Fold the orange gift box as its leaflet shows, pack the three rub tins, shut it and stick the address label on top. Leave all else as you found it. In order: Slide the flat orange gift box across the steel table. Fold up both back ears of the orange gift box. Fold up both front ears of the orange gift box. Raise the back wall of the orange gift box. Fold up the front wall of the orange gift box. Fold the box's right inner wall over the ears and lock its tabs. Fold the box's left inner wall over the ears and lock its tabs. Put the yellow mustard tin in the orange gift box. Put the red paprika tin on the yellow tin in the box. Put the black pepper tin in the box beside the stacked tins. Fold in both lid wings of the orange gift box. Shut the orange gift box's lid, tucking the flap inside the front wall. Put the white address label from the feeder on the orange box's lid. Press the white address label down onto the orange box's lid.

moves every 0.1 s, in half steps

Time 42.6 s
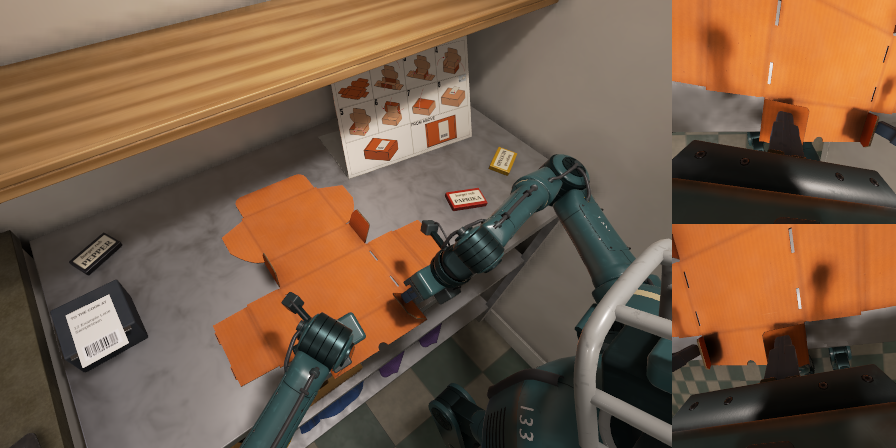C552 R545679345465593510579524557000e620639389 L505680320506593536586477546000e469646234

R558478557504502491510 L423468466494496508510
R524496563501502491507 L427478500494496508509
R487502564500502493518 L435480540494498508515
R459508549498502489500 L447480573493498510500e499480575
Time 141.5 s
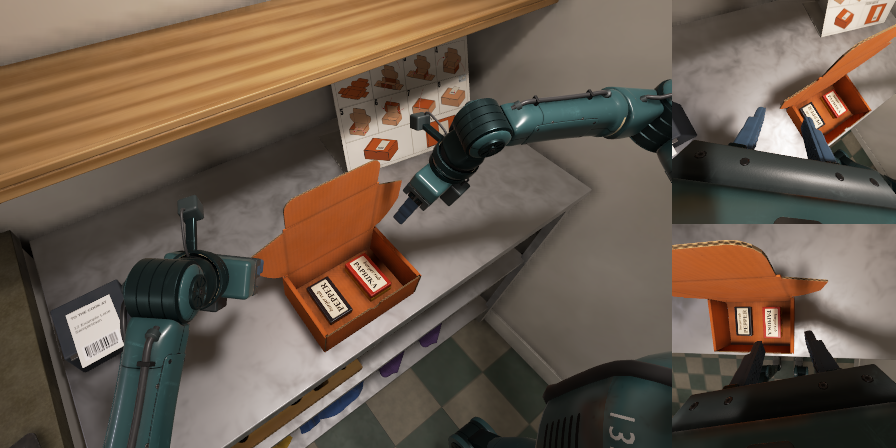C552 R539635366473595515565506576056e628588370 L469634334515575564598495482047e464620229

R510514566505440503494 L497554537519546501500
R510514566507440505500 L497536525513532499500
R510514566507440505496e523518502 L498520513507518500500
R510514566504440505500 L499508504503508502500
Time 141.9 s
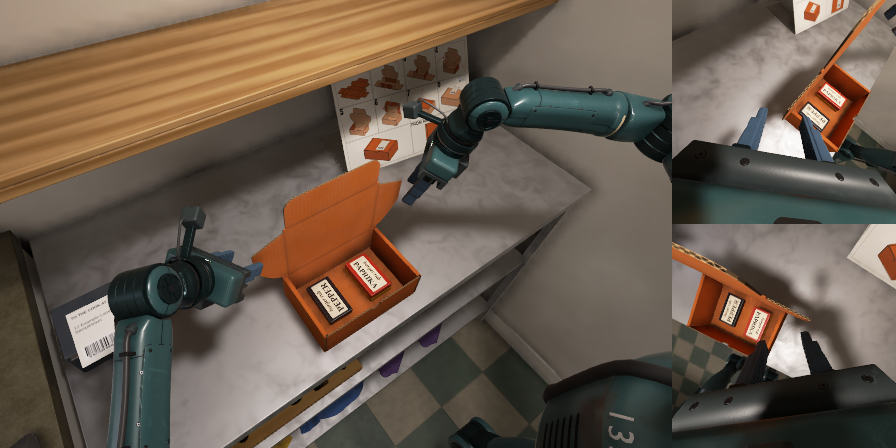C552 R541638378467594507531504595047e635593371 L468642340531569565591498458046e465626233

R508510559505446503500
R506508543505458503500
R503506527503472502500
R503504514
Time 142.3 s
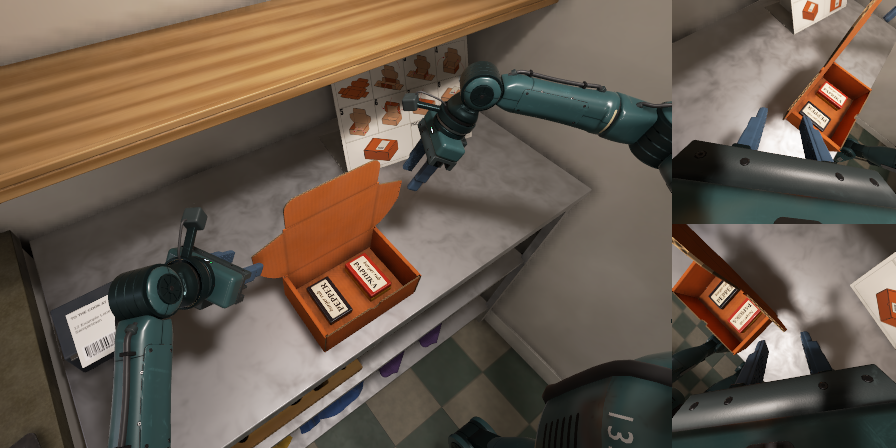C552 R543640390463593496494502600046e635597371 L468643340532569565590499457046e465626234

hold
hold
hold
R500498500500498500500
R498502499 L502502501
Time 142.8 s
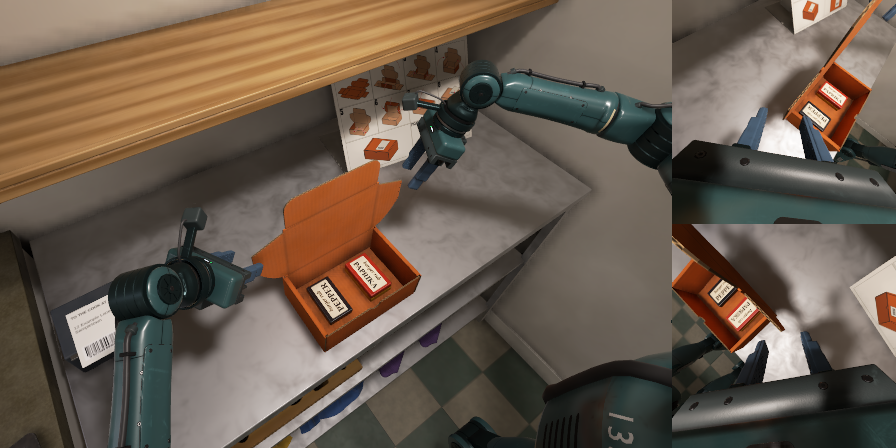C552 R543640390463593496492501600046e635597371 L468643340532569565590499457046e465626234

R491508496 L505508506
R484518491 L514518512
R475528487502500501500 L520532516
R469536486502500501495 L526538518500500500494
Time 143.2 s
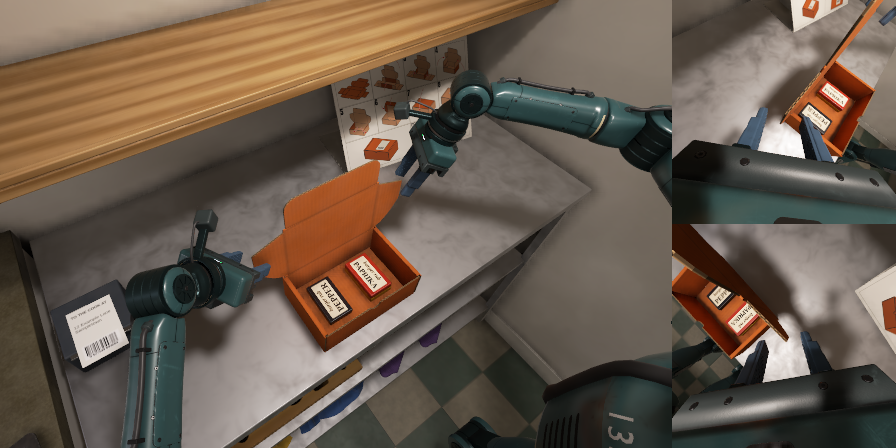C552 R540644389463593496492501600046e632598372 L470647343532569565590499457046e466627235

R470534484 L527534517
R477526484502500501486 L523524509501500498481
R491516484 L518514498
R501506484500500500480 L513506492500500500480
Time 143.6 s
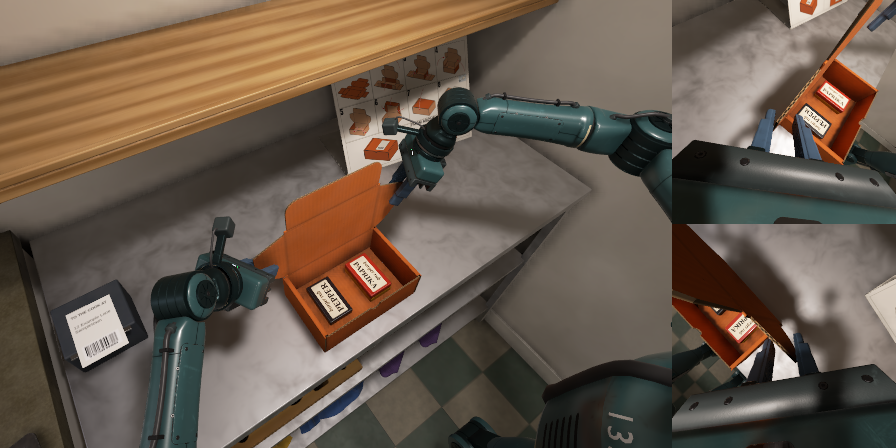C552 R535649385463593497492500600023e629601372 L476652344532568566590499457021e467630235

R504502483 L512500489
R504500483500500500482 L512500489500500500492
R503500485e507494500 L512500494500500500494
R504500491500504500500e504490501 L509500494500494500500e499496494
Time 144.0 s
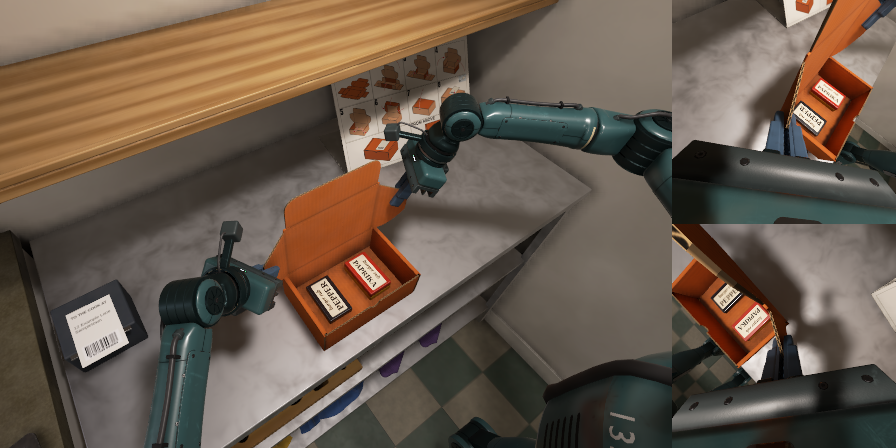C552 R536649382463593497492500600003e630600372 L478652343532568566590499457003e467630233

R504500491500516500500 L509500494499480502500e495494479
R502500487500530500500 L513502495499464502500
R498500482500548500500 L518502495499446502500e504512481
R494498477501564498500 L522500496500434500500e513528499
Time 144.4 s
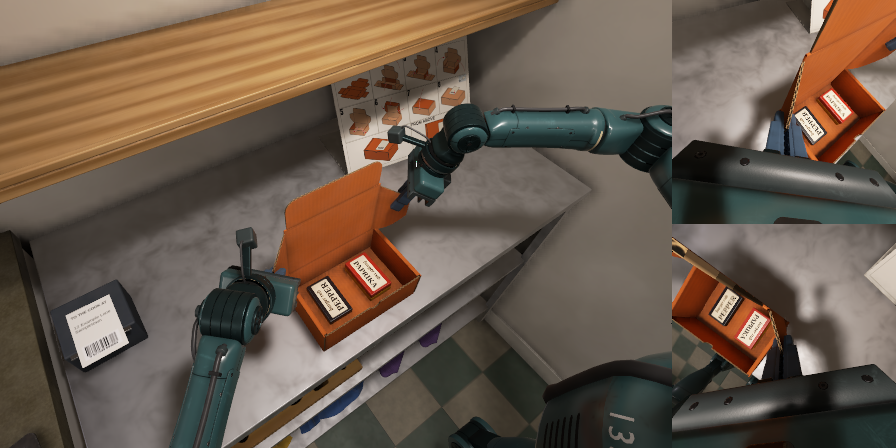C552 R536650379463593508519500598002e631598372 L482652341510569572599500486003e467631229

R490498476501570498500 L524500500500428500500e517534524
R487500476500572500500 L527500504500426500500
R484500477500574500500 L526500508502424501500
R484502477503572502500 L526500508506428502500
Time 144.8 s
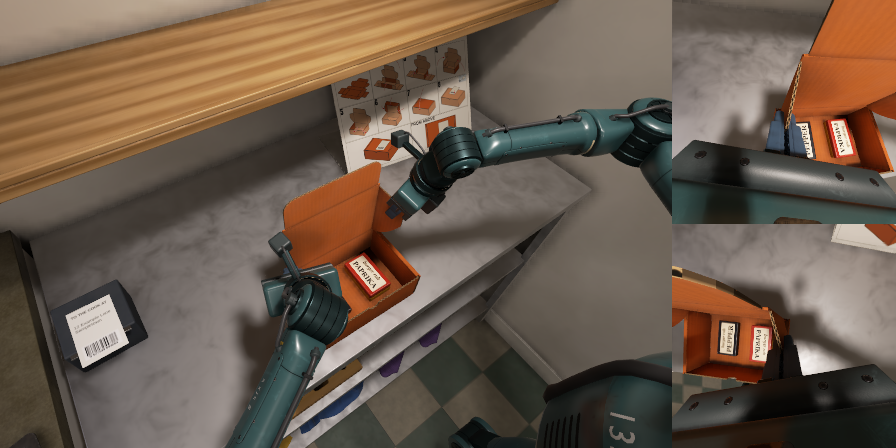C552 R533650374472593525567500574002e624595371 L487653342472568567592500538003e472638238

R487504474509564508500e454486493 L525504503514438507500
R494508474517550514500 L524510497523450513500
R502514472525532520500 L522516489534470518500
R511522474533516526500 L521524480540488523500
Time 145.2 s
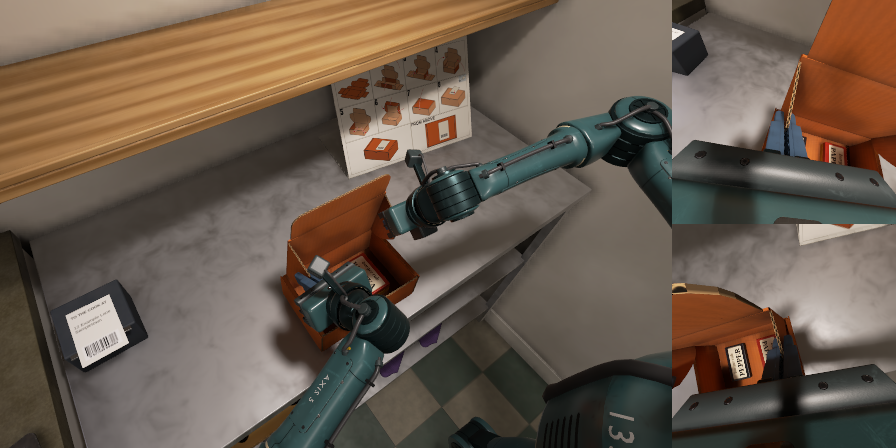C552 R533652369473586544587501550002e617594370 L491654341447554565577498564003e479647246

R514524473538504526500 L518528478541498528500e513536446
R514526476537500523510 L516528480539500527500e513528450
R511526481534500521505 L513526485533502523500
R509522484528500519509 L511522491523502516495
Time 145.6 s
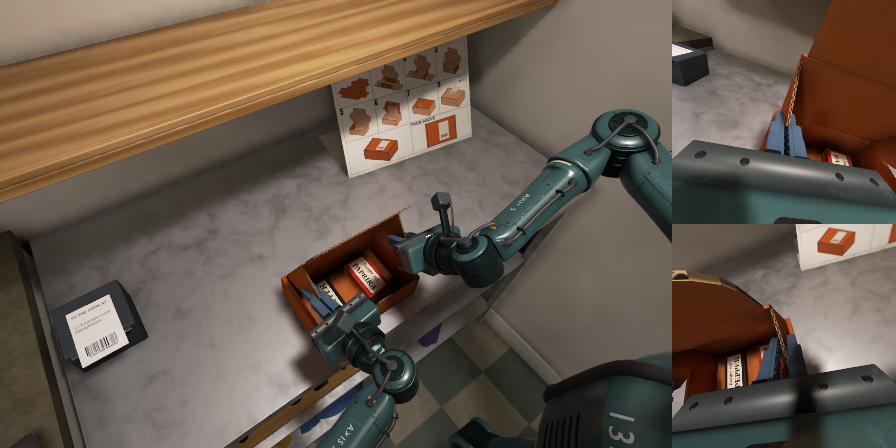C552 R536657364460565565587504549011e616600370 L494659337439523576577494564003e482654236

R506514487518500513500 L506514495512500508500
R504506491508500506521 L504508498503500502500
R509494484503500502500
R516480477502500501506e499488502
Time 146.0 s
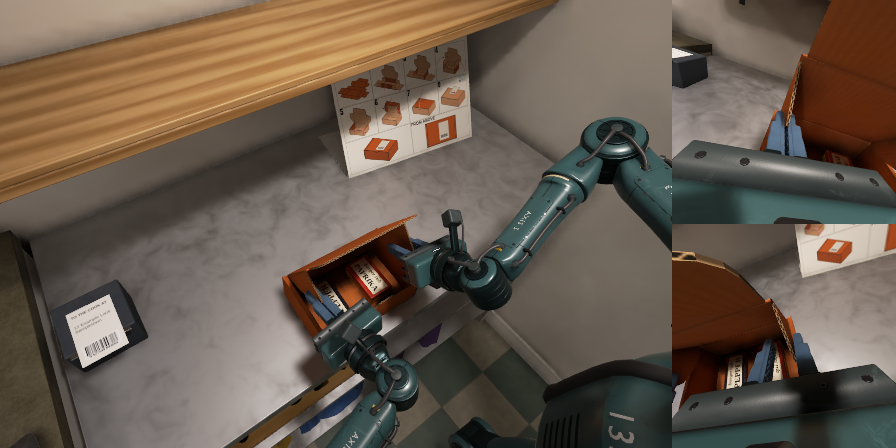C552 R538658361456556570587506550030e614603370 L495661336438516577577493563002e484656234

R530464474e510476502
R540452484499496497500e533466506
R551444511498486489500e582452511
R554438535496474478509e622436507
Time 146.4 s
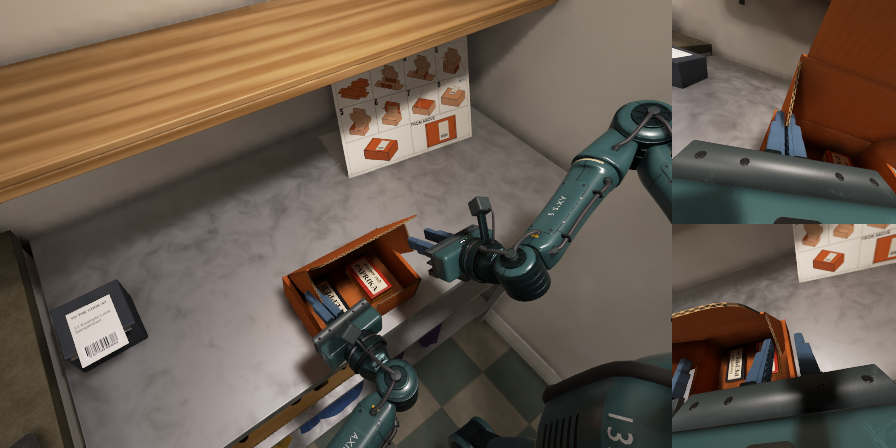C552 R547647360454559567583501556034e623596371 L495661336438515577577494563002e483656234

R542434541494458467500e637428492
R519432535493446461505e614432479
R487426525492442458500
R458424515492440458505
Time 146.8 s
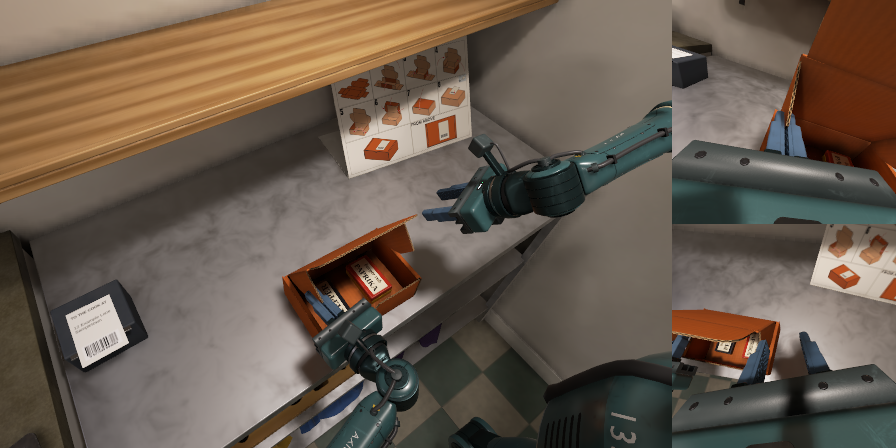C552 R550634366451573548559487580043e645582368 L495661336438516577577494563002e484655234

R438434501491438457500
R428450489491440457506
R418476477492440455500
R411496467492438455505
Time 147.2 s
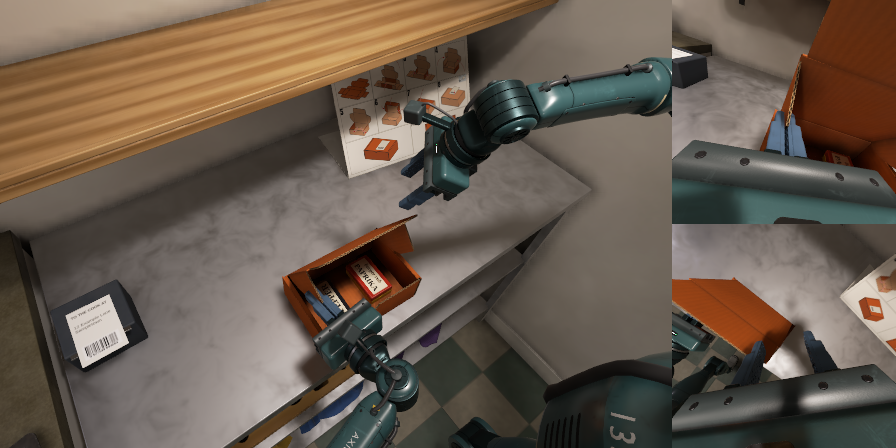C552 R535623364461589523513481597054e630573366 L495661336438515577577494563002e484655234

R407506462492438458500
R407506462492440458507
R413506467493444461500
R421504470494450467500
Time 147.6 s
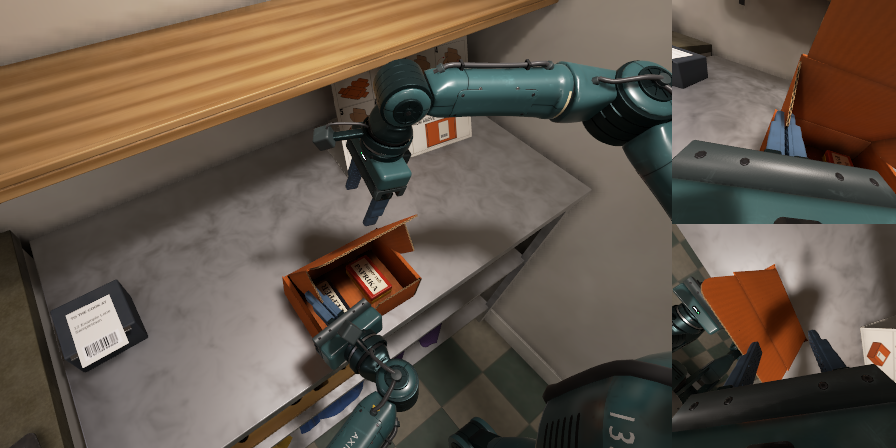C552 R513624356488599503460492591066e599575359 L495661336438515577577494563002e484655234

R437502476497460473500
R454502483498470479500
R473502493499482487500
R488502499
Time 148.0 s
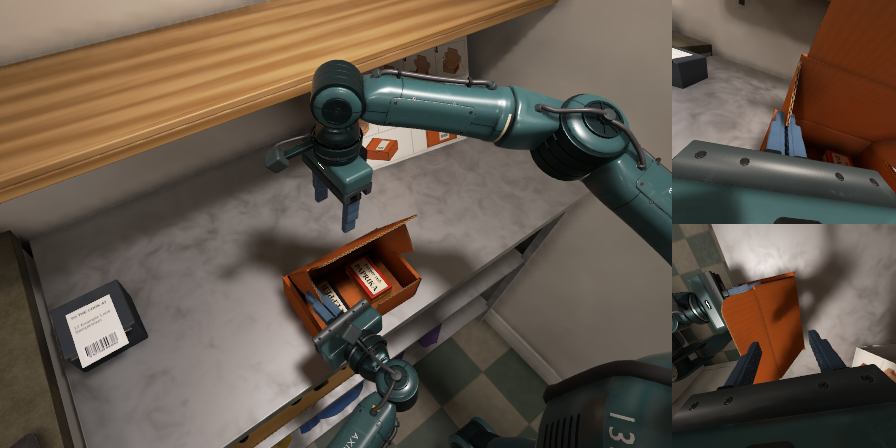C552 R505624352501600500443501582066e579579346 L495661336438515577577494563002e484655234

R498500503
hold
hold
R502506497
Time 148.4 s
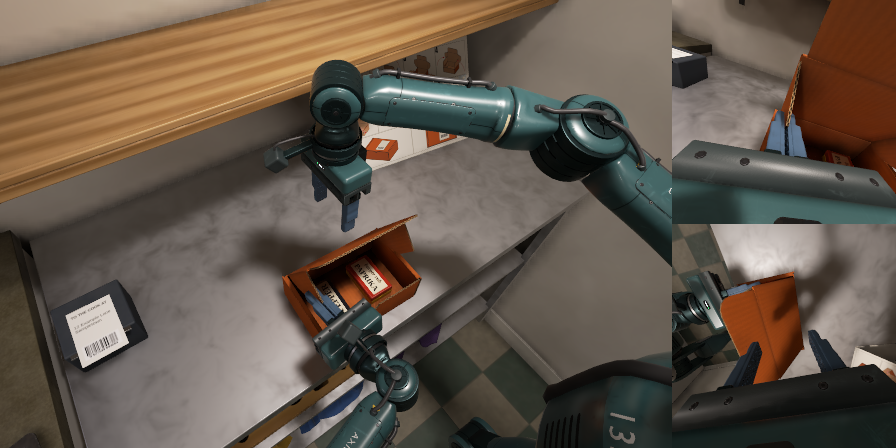C552 R505624352500600500443500582066e578579346 L495661336438515577577494563002e484655234

R507518493499502502500e514496512
R513528485499504502500
R521532473501504503500
R525534464
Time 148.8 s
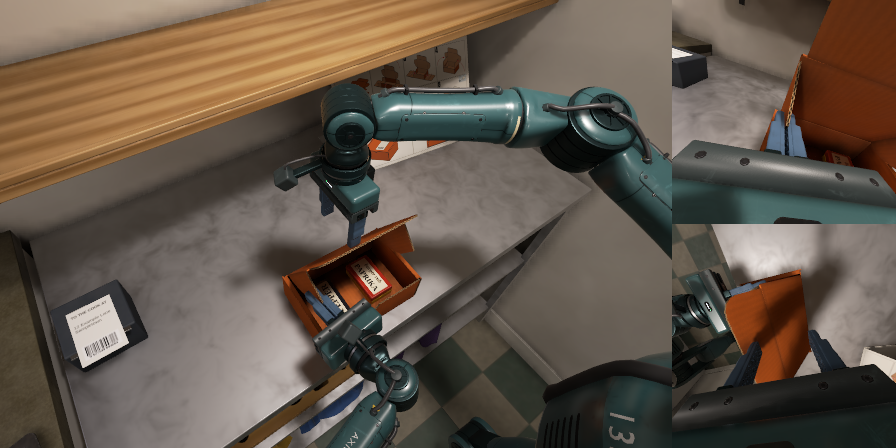C552 R508630348499600501445499583066e583579350 L495661336438515577577494563002e484656234

R525534464500502500500
R521542466
R517550473
R509558484
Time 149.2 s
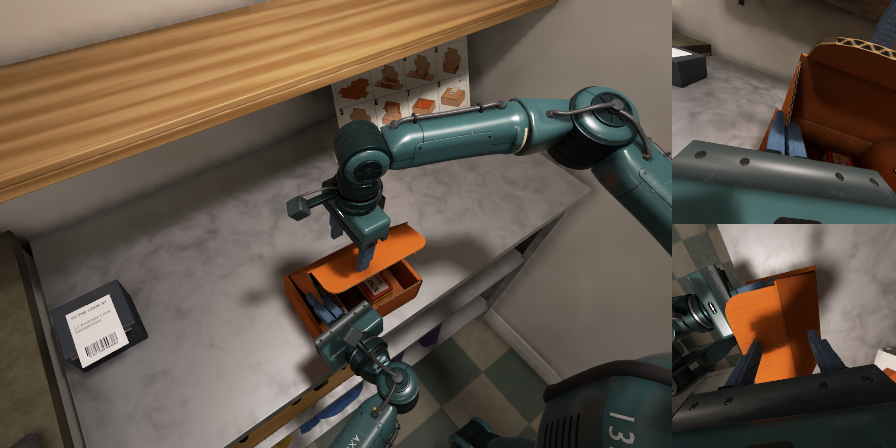C552 R512639342499600501446498584065e586581354 L496662336438515577578493563002e484656233

R503560495498498499493e498524506
R495558507e492526502 L495498504
R490554518e488528499 L495498504496498499510
R490538518 L496500502497500501505
